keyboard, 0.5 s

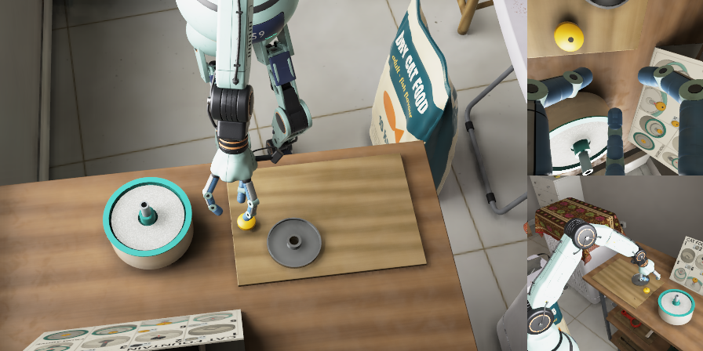R -80 1477 772, -1 90 -44, -31 -42 -85, 54, tips 0 -35 147, 31 17 147, -30 17 147. Base. Camera 1622, -1 87 50, 100 1 0

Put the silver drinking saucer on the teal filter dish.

> d99 f50 s5 k1 q1 l4
